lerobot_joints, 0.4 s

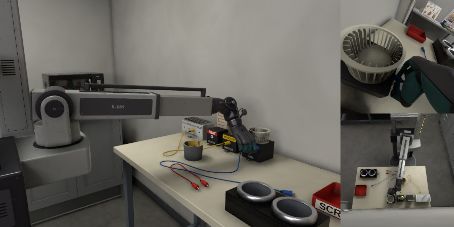R joints 11 85 221 -29 -75 96, 777 -225 883, 21 11 -97, -12 -98 -14, 0, tips 16 34 104, 18 63 105, 7 33 70, -8 28 64, -17 31 56. Torso joints 653. Base. Camera -99 -909 1297, 55 81 -21, 83 -56 -1
{"j1.pos": 11.3, "j2.pos": 84.9, "j3.pos": 221.0, "j4.pos": -29.3, "j5.pos": -74.6, "j6.pos": 95.7, "grip.pos": 0, "thumb_x.pos": 16.2, "thumb_y.pos": 34.4, "thumb_z.pos": 103.8, "index_x.pos": 18.3, "index_y.pos": 62.5, "index_z.pos": 105.4, "middle_x.pos": 6.6, "middle_y.pos": 32.6, "middle_z.pos": 70.2, "ring_x.pos": -7.8, "ring_y.pos": 28.5, "ring_z.pos": 64.3, "little_x.pos": -17.2, "little_y.pos": 31.0, "little_z.pos": 55.8, "t1.pos": 652.6, "forward.pos": 0.0, "left.pos": 0.0, "turn_left.pos": 0.0}

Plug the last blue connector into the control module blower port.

{"j1.pos": 11.3, "j2.pos": 85.9, "j3.pos": 215.3, "j4.pos": -29.2, "j5.pos": -75.5, "j6.pos": 95.4, "grip.pos": 9, "thumb_x.pos": 17.7, "thumb_y.pos": 27.7, "thumb_z.pos": 103.9, "index_x.pos": 17.7, "index_y.pos": 67.6, "index_z.pos": 105.5, "middle_x.pos": 6.6, "middle_y.pos": 33.4, "middle_z.pos": 80.8, "ring_x.pos": -8.2, "ring_y.pos": 30.3, "ring_z.pos": 72.9, "little_x.pos": -17.4, "little_y.pos": 31.6, "little_z.pos": 66.1, "t1.pos": 652.7, "forward.pos": 0.3, "left.pos": -0.1, "turn_left.pos": 0.0}
